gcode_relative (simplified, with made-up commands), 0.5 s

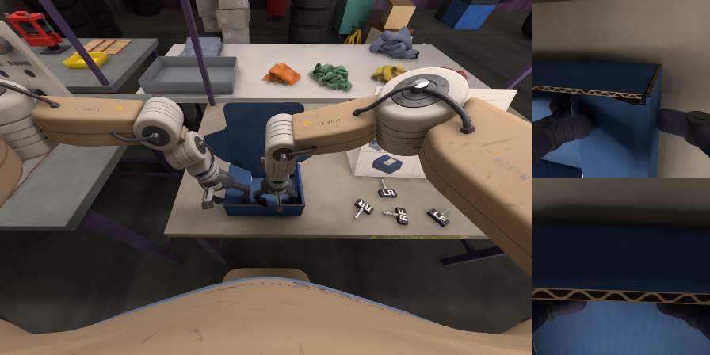R 376 -27 3, 7 2 -100, -1 100 2, 50, tips 0 -33 131, 0 33 132. L 355 100 50, 0 -30 -95, 0 95 -30, 45, tips 0 33 134, 0 -29 130. Base. Head 0 55. Camera 93 1 551, 57 0 -82, 0 -100 0

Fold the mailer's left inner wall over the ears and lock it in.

T1 G91 G1 X0.0 Y0.0 Z0.0 A0.0 B0.0 C0.0 S53.7
T2 G91 G1 X0.0 Y7.5 Z-15.9 A5.8 B-0.8 C0.0 S35.1
T2 M100 (thumb) 0.0 -2.3 -4.2
T2 M100 (index) 0.0 3.7 0.0
